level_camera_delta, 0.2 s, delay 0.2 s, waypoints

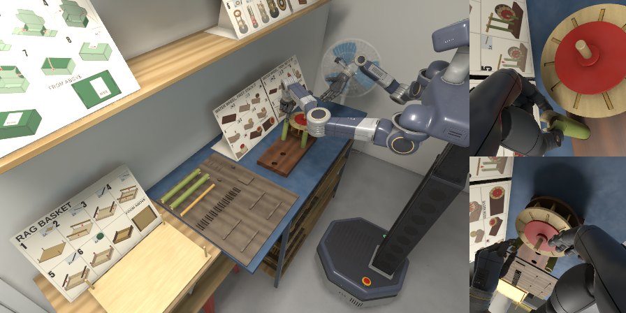R 464 720 1310, -82 -1 -57, -6 100 7, 96, tips 15 -13 123, 21 106 124, 4 106 125, -12 107 121, -28 101 104. L 266 843 1222, -11 96 -25, -27 -27 -92, 14, tips 16 -26 124, 15 -64 126, 6 -45 62, -10 -42 56, -22 -42 51. Base. Camera 990, -2 67 74, 100 2 0

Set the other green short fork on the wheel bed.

R500500500500500500500t501501501i500500500m500500500r500500500l500504498 L498498490508512494486t500490498i501508498m500500500r500500500l500500500 B500500500
